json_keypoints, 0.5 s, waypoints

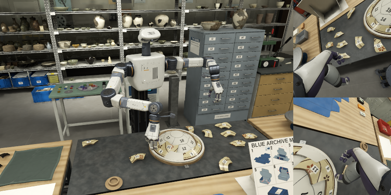R 638 -224 113, -21 20 -96, 69 -66 -29, 48, tips 15 15 124, 24 78 125, 6 78 126, -10 40 66, -21 39 60. L 447 369 212, -34 0 -94, -94 0 34, 54, tips 15 -12 124, 24 -81 125, 6 -81 126, -10 -40 66, -21 -39 59. Base. Camera 1514 -698 849, -83 39 -40, 44 90 -2
{"right": {"points": [663.5, -248.6, 227.9, 614.8, -201.7, 123.1, 661.4, -246.4, 103.3], "thumb": [15.1, 15.4, 124.2], "index": [23.7, 77.7, 125.3], "middle": [6.4, 78.1, 125.5], "ring": [-9.6, 40.1, 65.6], "little": [-21.5, 39.3, 59.8]}, "left": {"points": [487.9, 368.1, 325.2, 412.4, 368.7, 224.9, 481.6, 368.7, 199.8], "thumb": [14.7, -12.3, 124.3], "index": [24.0, -80.8, 125.3], "middle": [6.4, -81.1, 125.5], "ring": [-9.9, -40.2, 65.8], "little": [-21.1, -39.5, 59.4]}, "base": [0.0, 0.0, 0.000]}

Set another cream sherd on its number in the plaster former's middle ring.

{"right": {"points": [585.9, -333.9, 223.4, 552.9, -323.4, 103.6, 619.3, -335.9, 103.3], "thumb": [15.0, 15.6, 124.2], "index": [23.7, 78.4, 125.3], "middle": [6.3, 77.9, 125.5], "ring": [-9.6, 40.2, 65.8], "little": [-21.3, 39.3, 59.9]}, "left": {"points": [487.5, 367.6, 325.7, 411.9, 368.3, 225.4, 481.3, 368.4, 200.3], "thumb": [14.7, -12.6, 124.3], "index": [23.9, -80.4, 125.3], "little": [-20.8, -39.5, 59.5]}}
